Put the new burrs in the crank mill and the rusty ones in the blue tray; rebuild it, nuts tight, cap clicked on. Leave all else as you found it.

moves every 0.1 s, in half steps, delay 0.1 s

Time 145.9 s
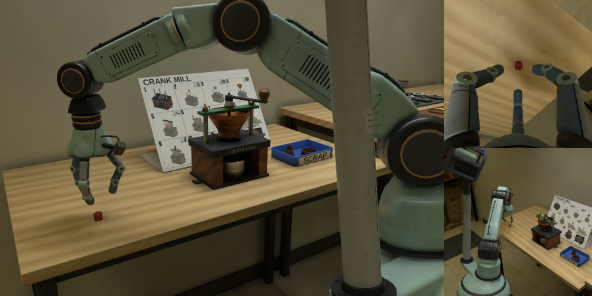C518 R431594451501600500413501451056t500464647i531518647m469518647e513504437

hold
hold
hold
hold
R500510500t500506500i495497500m505497500
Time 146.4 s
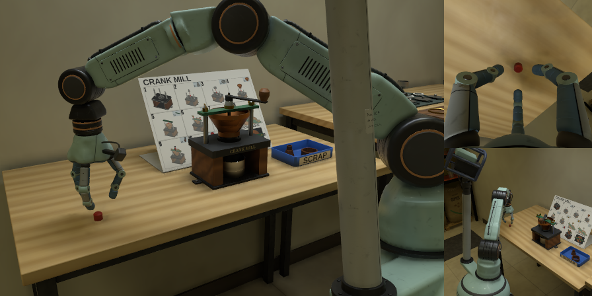C518 R431596451501600500413500451056t500464647i531518647m469518647e512505438

R501522498501500503500
R501534498t500506500i495497500m505497500
R500540500t500503499i496498499m504498499
R500536500t500507498i491495497m509495497
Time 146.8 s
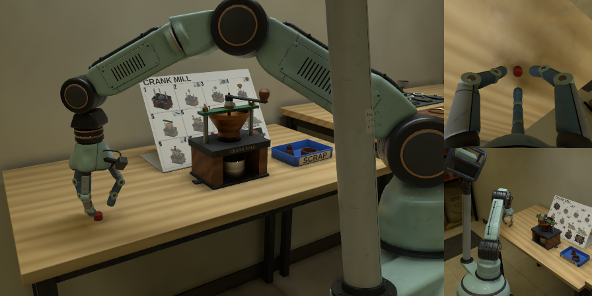C518 R432602451499600500413500451044t500470647i526515647m474515647e512505438

R500528500t500501500i499500500m501500500
R500514500t500499501
Rt500497501m496502501
hold
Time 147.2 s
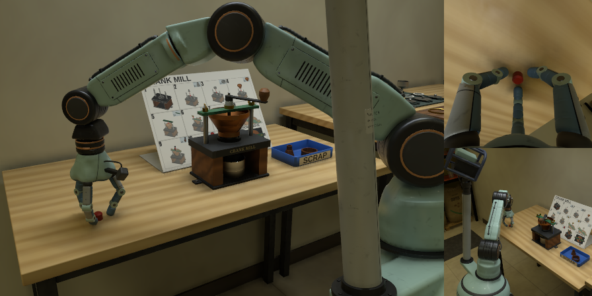C518 R431607451499600500413500451039t500472647i524514646m476514646e510508438

hold
Rt500505500i496497500m504498500
Rm504498500
Rt500505500i496497500
Rt500505500i495497500m504498500
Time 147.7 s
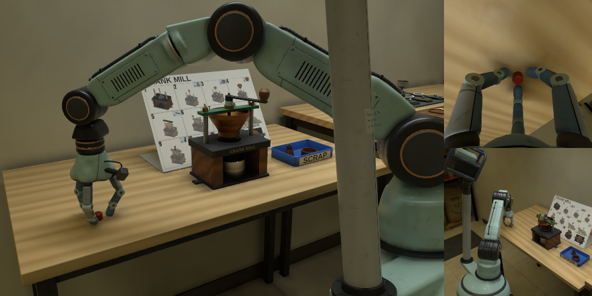C518 R431606451499600500413500451034t500476647i521512647m478513646e510508438

Rt500505500m504498500
Rt500505500i495497500m504498500
Rt500505500i495497500m504498500
Rt500505500i495497500m504498500
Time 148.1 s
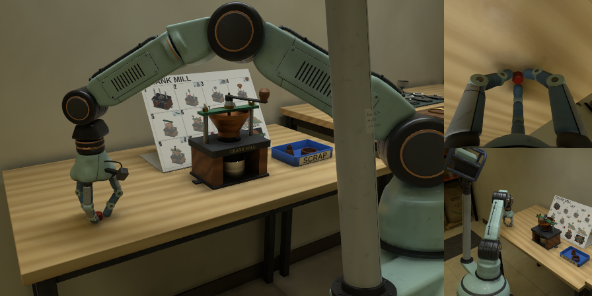C518 R431606451499600500413500451023t500481647i517509647m482511646e510508438

Rt500505500i495497500m504498500
Rt500505500i495497500m504497500
Rt500503498i496498497m503498498
Rt500506497i492495495m507495496
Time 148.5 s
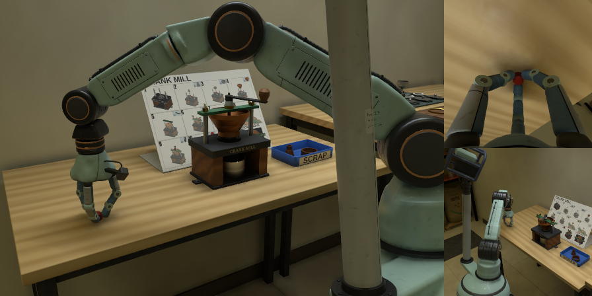C518 R431606451499600500413500451016t500485648i513508648m484509647e510508438

Rt500509494i488493492m511493493
Rt500509496i489494494
Rt500508496
Rm510494495
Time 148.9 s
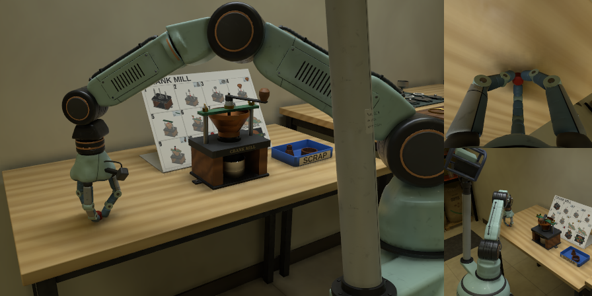C518 R431606451499600500413500451014t500486646i512507646m485509646e510508438

hold
hold
R500488500
R502470501
R503446503
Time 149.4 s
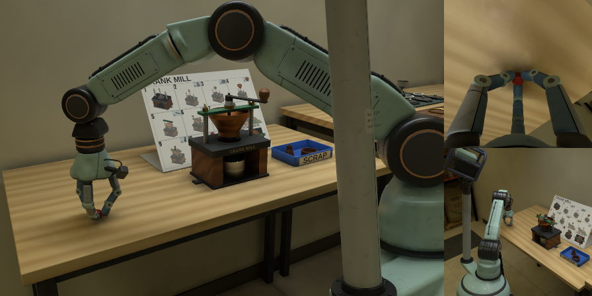C518 R432605451499600500413500451015t500485646i512507646m485509646e511507438

R508424507
R516410514
R526402522
R539406535
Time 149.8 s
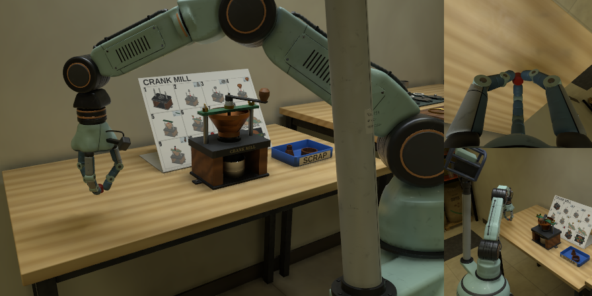C518 R434588453499600500413499451015t500485646i512507646m485509646e516500438

R551416543
R560426552
R566440559
R570452562
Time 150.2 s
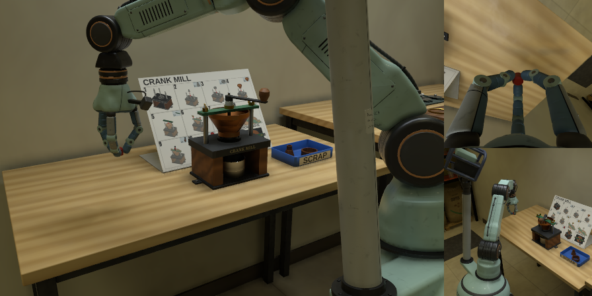C518 R445570463499600500413499451015t500485646i512507646m485509646e527489441

R572456567
R574460568
R576460568
R575460566
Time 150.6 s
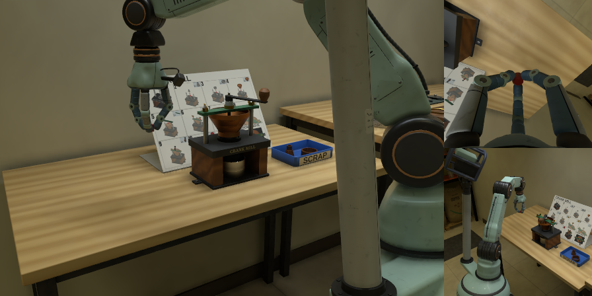C518 R462560478499600500413499451015t500485646i512507646m485509646e540480444

R577460566
R573462565
R574460568i490493495m510495495
R574460568
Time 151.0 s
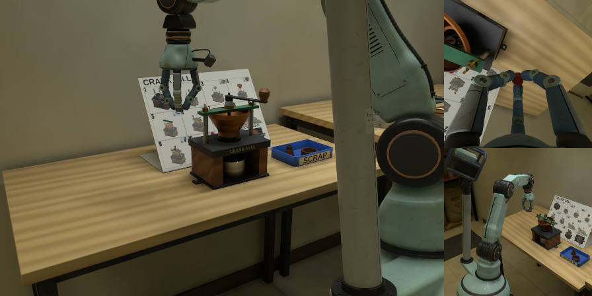C518 R478551493499600500413499451015t500485646i512507646m485509646e550475446

R573460565
R575460566
R574460568
R571468565
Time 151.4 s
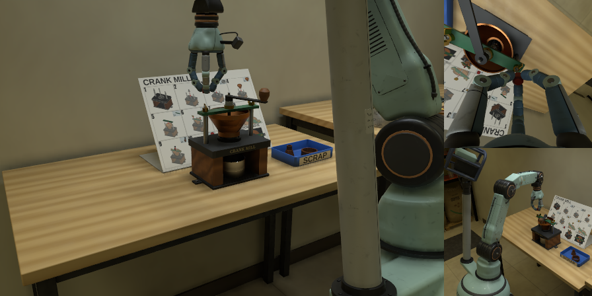C518 R494542508498600500413498451015t500485646i513507647m485509646e558473448

R561480555
R539500535
R516518516
R503516503
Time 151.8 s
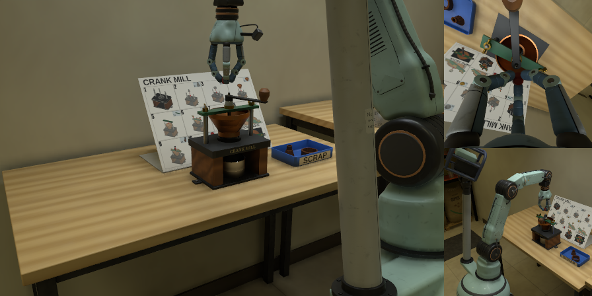C518 R505540518499600500413498451015t500485646i513507647m485509646e561473450

R500506500
R500500500503500499500
hold
hold
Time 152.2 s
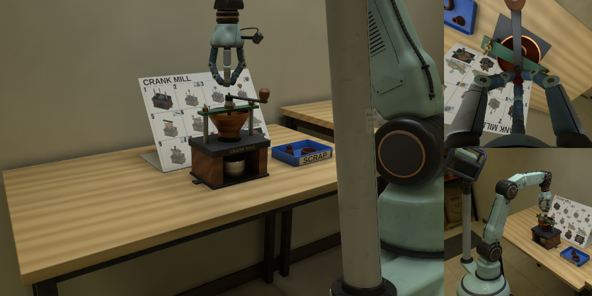C518 R506541518499600501413500451015t500485646i513507647m485509646e561473450

R506506496
R509512492i489495494m509493495
R509518492
R505520498
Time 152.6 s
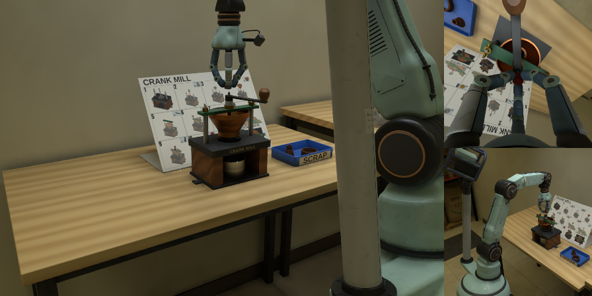C518 R507543517499600501413500451015t500485646i512507646m485509646e562472449

R503520499498502499500
R500516500
R498510499500500500500
hold
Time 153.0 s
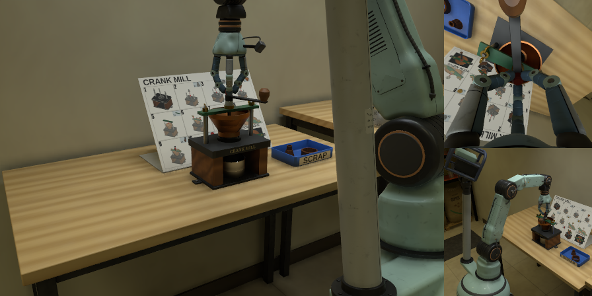C518 R507547517500600500412500452014t500485646i512507646m485508646e562472449

Ri491494495m510495495
hold
Rt500512494i487492492m514493493
R500502500t500521488i476486483m525486484
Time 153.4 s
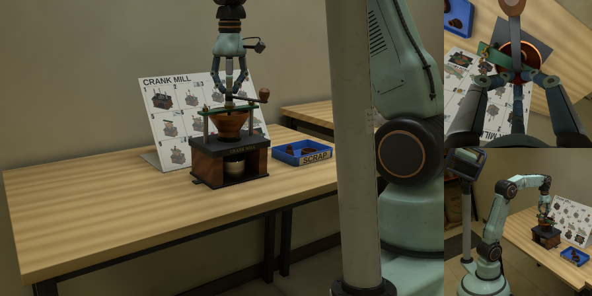C518 R507547517500600500412500452014t500485646i512507646m485508646e562472449

R500504500t500529480i467480470m534480471
R500504500t500529480i466480470m534480471
R500504500
R500504500
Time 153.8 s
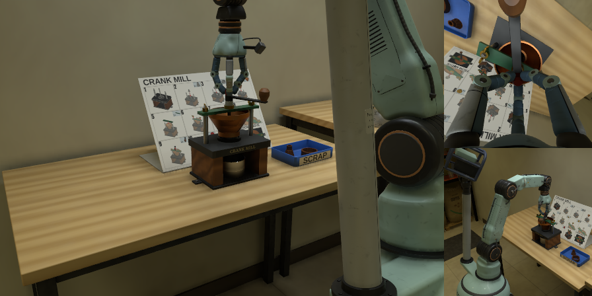C518 R507548517500600500412500452012t500487645i511506645m486509645e562472449

R500506500i467481471
R500510500
R498514499
R498518499
